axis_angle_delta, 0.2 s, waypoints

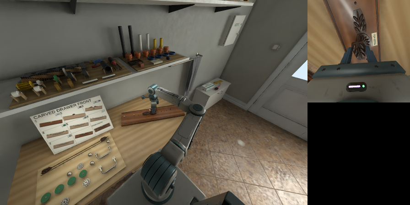R 480 -346 86, 0 1 -100, 79 -62 -1, 40. Base. Camera -14 94 764, 55 -50 -67, -67 -74 0

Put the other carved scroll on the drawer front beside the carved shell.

position: -0.3 -3.2 -0.5; rotation: -0.14 0.10 -0.99 0.3; gripper: 2.7
base: 0.0 0.0 0.0
